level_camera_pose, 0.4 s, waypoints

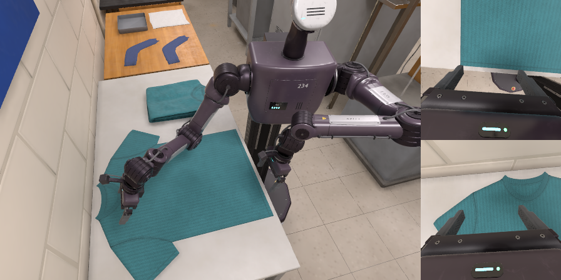R -315 824 398, -46 88 -12, -26 0 97, 110. L 212 846 528, -25 97 -6, -25 -1 97, 110. Base. Camera 987, -1 76 65, 100 1 0
R421706350454588488474500597110 L553711382475597494475499597110 B500500500

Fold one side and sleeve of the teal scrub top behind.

R416710348460591489475500597068 L553714383476597494475500597070
